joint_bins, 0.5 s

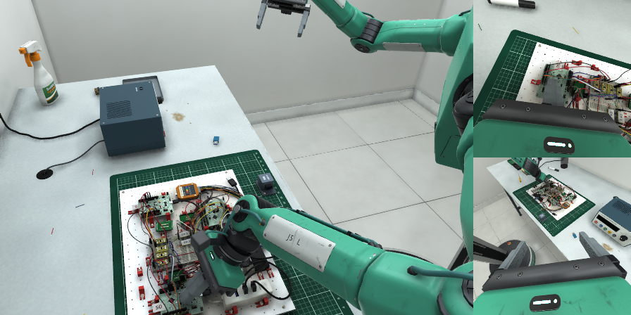R joints 68 29 -38 92 105 -91 135, 605 -74 314, -10 78 -62, 97 21 10, 110. L joints 56 93 -81 118 33 -65 -82, 475 622 33, 42 52 -74, 78 -63 1, 0. Torso joints 629. Camera 211 916 662, 37 -70 -61, -88 -47 0

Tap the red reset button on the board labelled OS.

128 129 128 129 128 128 128 255 133 139 138 149 138 113 124 0 128
